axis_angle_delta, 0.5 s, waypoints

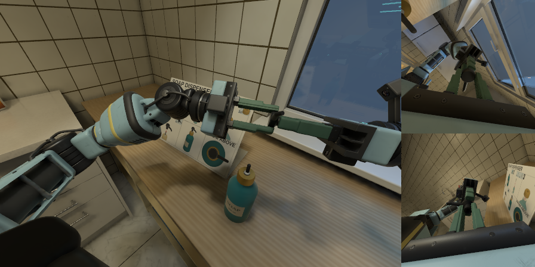R 487 -16 323, 0 100 2, 93 1 -38, 16. L 487 13 323, 1 -100 1, 70 1 71, 31. Base. Camera 211 35 472, 74 32 -60, 40 -92 0

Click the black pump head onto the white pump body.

right position: 0.0 -0.7 0.0; gripper: 4.0
left position: 0.0 0.1 0.0; gripper: 0.0
